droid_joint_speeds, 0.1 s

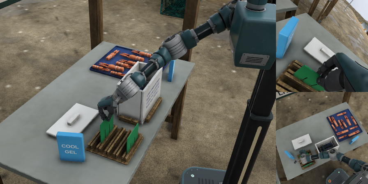R joints 58 -9 -83 48 20 -71 86, 623 153 148, -1 0 -100, 96 -27 -1, 0, tips 15 38 125, 24 52 125, 6 51 126, -10 40 61, -21 39 55. Torso joints 831. Base. Camera 374 1191 1063, 8 -81 -58, -99 -13 4

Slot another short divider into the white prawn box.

[0.40, 0.22, 0.02, 0.66, 0.36, -0.53, 0.01, 1.00, 0.000, 0.000, 0.000, 0.000, 0.000, 0.000, 0.000, 0.000, 0.000, 0.000, 0.000, 0.000, -0.002, 0.001, -0.012, -0.006, 0.000, 0.000, 0.00]
